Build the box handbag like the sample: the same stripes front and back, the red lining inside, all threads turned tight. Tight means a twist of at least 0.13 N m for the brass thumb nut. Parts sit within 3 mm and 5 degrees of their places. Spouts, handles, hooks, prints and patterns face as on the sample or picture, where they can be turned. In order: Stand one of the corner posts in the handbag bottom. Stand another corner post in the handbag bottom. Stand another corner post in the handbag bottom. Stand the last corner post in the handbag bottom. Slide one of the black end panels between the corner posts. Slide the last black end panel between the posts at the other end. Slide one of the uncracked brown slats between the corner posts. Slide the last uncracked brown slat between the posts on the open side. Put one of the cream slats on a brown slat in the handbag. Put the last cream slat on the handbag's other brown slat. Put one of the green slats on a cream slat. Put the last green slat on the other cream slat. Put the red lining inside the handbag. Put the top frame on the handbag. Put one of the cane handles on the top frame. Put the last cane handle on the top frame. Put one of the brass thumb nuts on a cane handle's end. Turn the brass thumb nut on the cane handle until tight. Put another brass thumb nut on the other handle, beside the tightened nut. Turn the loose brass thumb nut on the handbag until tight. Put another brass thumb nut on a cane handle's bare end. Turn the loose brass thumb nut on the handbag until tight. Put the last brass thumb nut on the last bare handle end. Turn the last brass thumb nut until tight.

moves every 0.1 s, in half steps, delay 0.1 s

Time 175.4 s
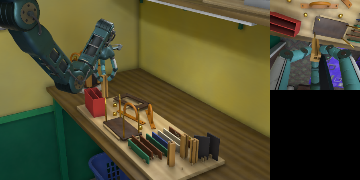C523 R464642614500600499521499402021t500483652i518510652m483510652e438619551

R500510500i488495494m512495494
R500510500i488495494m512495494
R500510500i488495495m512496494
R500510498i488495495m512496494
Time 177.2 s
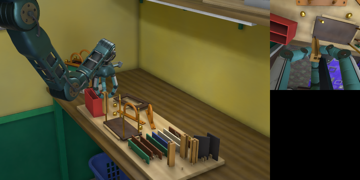C523 R464665615500600498522498402021t500483652i518510652m483510652e434624545

R500552498i488495494m513496494
R500532500i488495494m513496494
R500514500t500505498i491496496m510497496
R500504500t500502499i497499499m503499499
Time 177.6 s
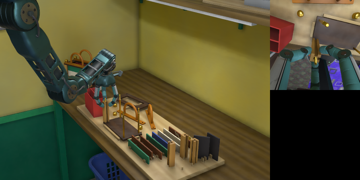C523 R464673615500600499522499402022t500483652i518510652m483510652e433625543

R500502500t500499500i501500500m499500500
R500502500t500499500i501501500m499501500
Rt500498500i501501500m498501500
Rt500498500i502501500m498501500
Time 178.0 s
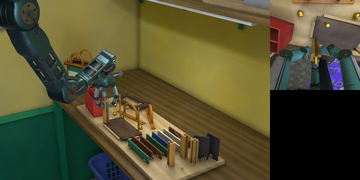C523 R464673615500600499522499402026t500481652i520511652m481511652e433625543

Rt500496500i503502500m497502500
Rt500495500m498501500
R500496500i501500500
R500486500
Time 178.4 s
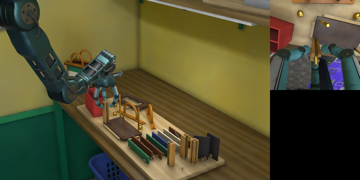C523 R464673615500600499522499402033t500476652i522513652m479512652e433625543

R501466498500498502500t500496500i502501500m497502500
R507434494502494501500
R516410488503484497500
R531404474508466492500
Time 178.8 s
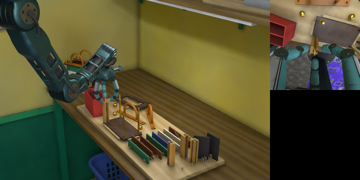C523 R466660613501600501528500404039t500472653i524514652m476514652e435624544

R544414460515450486500
R551430450528442472500
R554450445537438458500
R552476446537440443500
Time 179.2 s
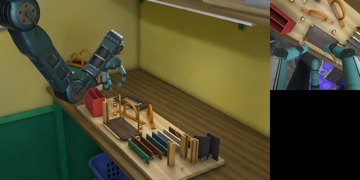C523 R477645604517596523564507423039t500472653i524514652m476514652e439626537

R553492448531442435500
R553502448519446427500
R557504447507448420500
R565504445488450418500
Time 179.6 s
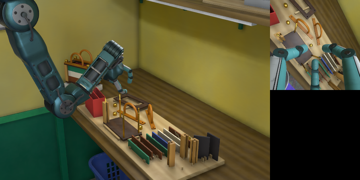C523 R489643593547573550586476455039t500472653i524514652m476514652e431631524

R568504442471454418500
R571502439455456420500
R573502437442460426500
R577500437432462434500
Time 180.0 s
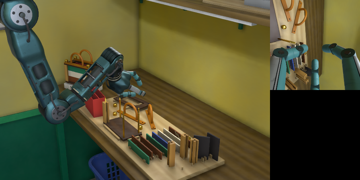C523 R505643580567554551564423497039t500472653i524514652m476514652e429632520

R579500437424464443500
R581498437416462453500
R580498439413462464500
R580498439410460477500
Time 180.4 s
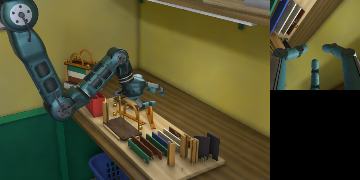C523 R522644566573556539527424559039t500472653i524514652m476514652e435630524

R576496442411456491500
R573494447418452512500
R566496453425454531500
R557496463437458547500
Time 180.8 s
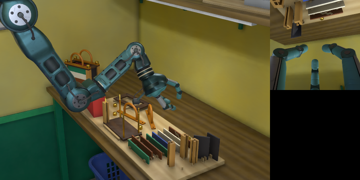C523 R536644553557580522501472596039t500472653i524514652m476514652e452622530

R547496472450462558500
R534496479466472556500
R521500486479480547500
R516504490483484541500
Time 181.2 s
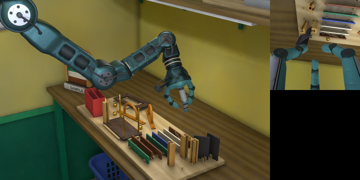C523 R543644548517598506485496599039t500472653i524514652m476514652e472604536

R513508493488486534500
R507518494493492520500
R501522498496496509500
R500512500
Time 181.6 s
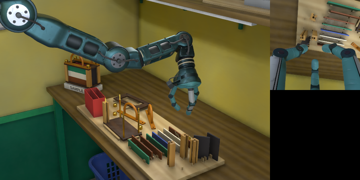C523 R545647547500600500478500598039t500472653i524514652m476514652e480592538

hold
hold
R500502500
R500510500e500508500
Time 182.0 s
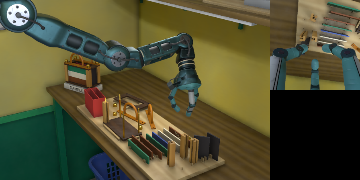C523 R545647547500600500478500598039t500472653i524514652m476514652e480592538

R500524500e500524500
R500538500e500538500
R500550500e500544500
R500550500e500542500
